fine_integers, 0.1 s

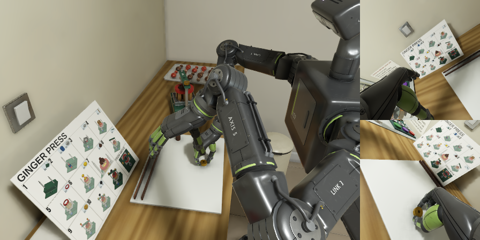R 384 -86 26, -1 1 -100, 91 42 0, 11, tips 15 29 124, 16 65 125, 7 44 63, -10 42 56, -22 42 51. L 449 196 307, 0 0 -100, -100 0 0, 96, tips 15 12 123, 21 -106 124, 4 -106 125, -13 -107 122, -28 -104 102. Base. Camera 385 726 736, 9 -84 -54, -99 -11 -1
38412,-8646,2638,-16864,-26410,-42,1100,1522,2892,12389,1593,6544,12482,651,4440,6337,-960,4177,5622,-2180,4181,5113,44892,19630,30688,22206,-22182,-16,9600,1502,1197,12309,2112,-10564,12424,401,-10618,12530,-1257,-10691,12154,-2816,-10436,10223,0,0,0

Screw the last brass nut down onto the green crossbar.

38413,-8733,3442,-16864,-26409,-48,0,1729,4852,11717,1860,4638,11816,652,4450,6322,-1060,4368,5537,-2133,4125,5122,44885,19627,30691,22211,-22187,-31,9600,1501,1196,12309,2112,-10563,12425,402,-10616,12531,-1257,-10692,12153,-2816,-10435,10223,-3,-6,-1
